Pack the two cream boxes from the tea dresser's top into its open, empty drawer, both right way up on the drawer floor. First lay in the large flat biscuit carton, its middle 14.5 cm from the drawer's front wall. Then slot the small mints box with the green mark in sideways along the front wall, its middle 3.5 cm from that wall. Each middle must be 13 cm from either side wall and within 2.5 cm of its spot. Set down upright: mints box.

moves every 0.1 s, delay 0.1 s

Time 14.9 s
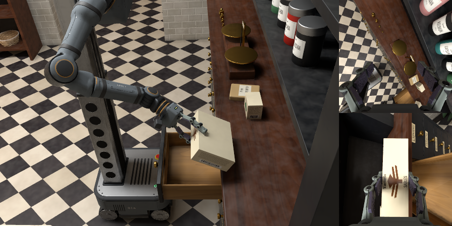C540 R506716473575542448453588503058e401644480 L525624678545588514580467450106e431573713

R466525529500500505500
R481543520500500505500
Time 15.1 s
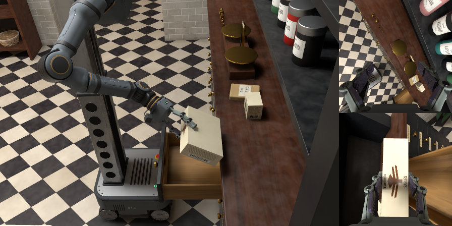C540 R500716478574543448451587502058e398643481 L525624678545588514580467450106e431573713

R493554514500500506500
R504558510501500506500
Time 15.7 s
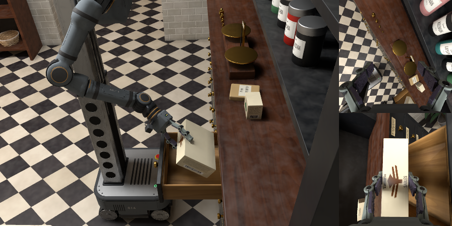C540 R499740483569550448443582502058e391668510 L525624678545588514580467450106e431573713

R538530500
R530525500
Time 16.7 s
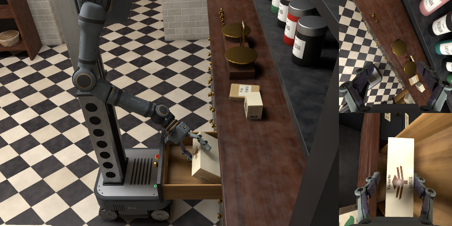C540 R514755483568551448441581503086e408681520 L525624678545588514580467450106e430573713

R499499500
hold
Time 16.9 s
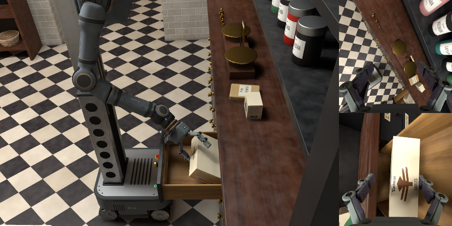C540 R514755483568552448441581503100e408681520 L525624678545588514580467450106e431573713

hold
R499501500500500501500
R498505499500500504500
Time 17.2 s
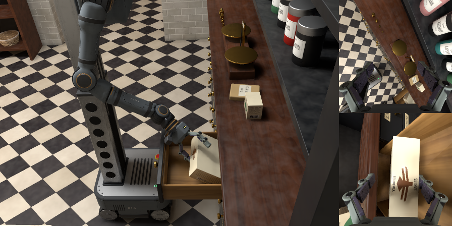C540 R514755483568552448441581503100e408681520 L525624678545588514580467450106e431573713

R497511498500500508500
R495516496501500511500
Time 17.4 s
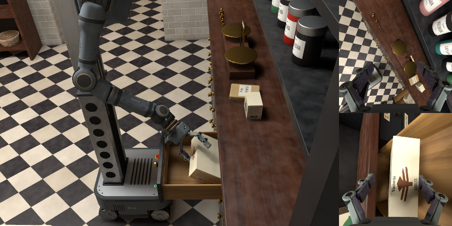C540 R514756483567553448440580503100e408681520 L525624678545588514580467450106e431573713

R495519496501500512500
R495520497501500512500
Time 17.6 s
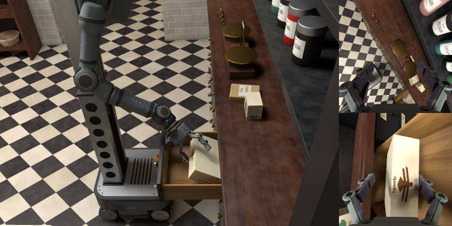C540 R513759482564557448435576503100e409681520 L525624678545588514580467450106e431573713

R494520498501500510500
R494520499501500508500
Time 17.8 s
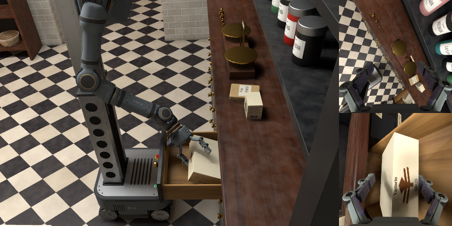C540 R513762481560561449430571503100e411682520 L525624678545588514580467450106e431573713

R494518500500500506500
R494516500500500505500
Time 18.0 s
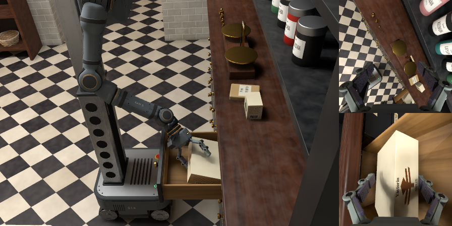C540 R512766481557564449427568503100e413683520 L525624678545588514580467450106e431573713

R492511500500500504500
R490507501
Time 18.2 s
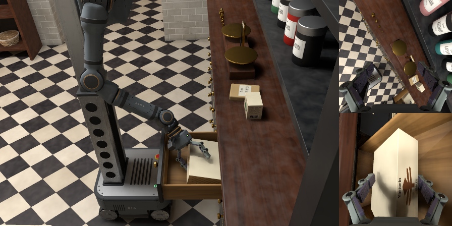C540 R511769481555566449425566503100e415683521 L525624678545588514580467450106e431573713

R489503501500500503500
R489501501
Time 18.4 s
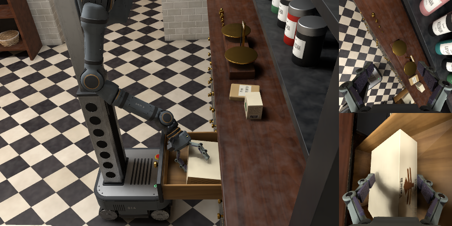C540 R510770481555566449424565503100e415683521 L525624678545588514580467450106e431573713

R490501500500500502500
R492500500
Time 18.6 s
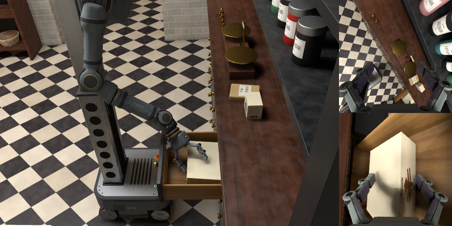C540 R508770481554567449423564503100e413683521 L525624678545588514580467450106e431573713

hold
hold
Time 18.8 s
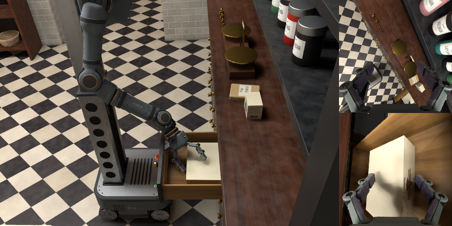C540 R507770481554567449423564503100e413683521 L525624678545588514580467450106e431573713

hold
hold
R498495500501501500500
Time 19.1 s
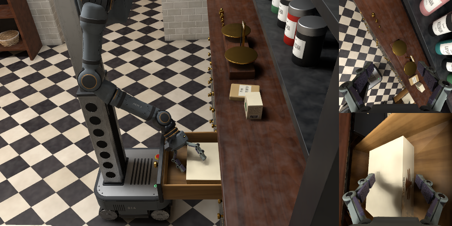C540 R507770481553567449423564503100e412683521 L525624678545588514580467450106e431573713

R498488500502501500506
R497475500504503499500
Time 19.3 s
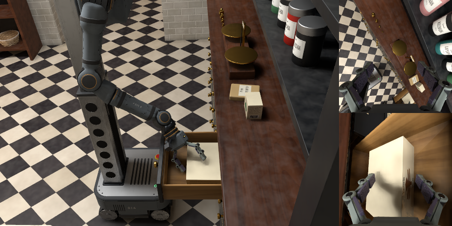C540 R507769482553568449423564504100e412683521 L525624678545588514580467450106e431573713

R497463500505505498500
R498454503508508497500
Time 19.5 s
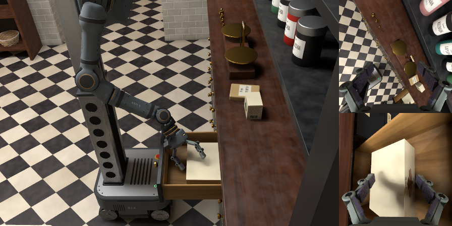C540 R507765481553568449423564506103e410682520 L525624678545588514580467450106e431573713

R500450505511510497500
R503450509514513496500
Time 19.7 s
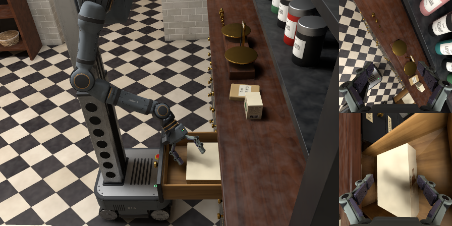C540 R506758482551570450425565512106e407679516 L525624678545588514580467450106e431573713

R506451512516514496500
R509453515518516496500
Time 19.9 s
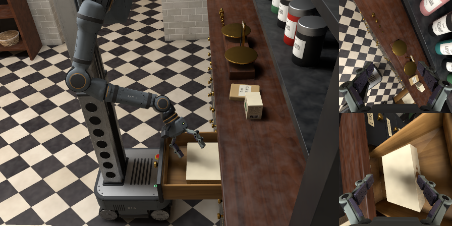C540 R507748484549573453428564526106e404675510 L525624678545588514580467450106e431573713

R510454516518517496500
R511455517519517496500
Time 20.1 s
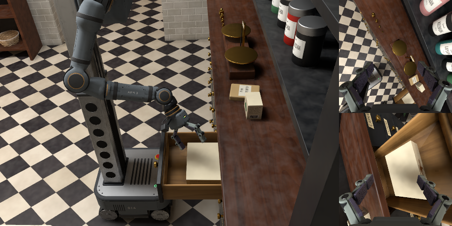C540 R508741486546577456432563538106e405673506 L525624678545588514580467450106e431573713

R513456518519517495500
R520460521519517495500
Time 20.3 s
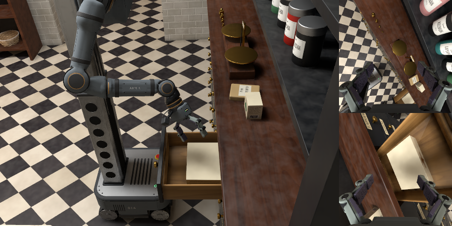C540 R510734489544580460438560551106e406671501 L525624678545588514580467450106e431573713

R528464524519517495500
R538470529519517495500
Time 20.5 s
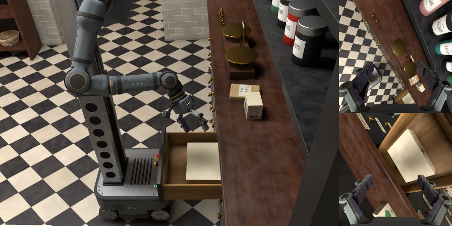C540 R513730492543582463443557559106e408671500 L525624678545588514580467450106e431573713

R545474532518517495500
R550477535518517495500
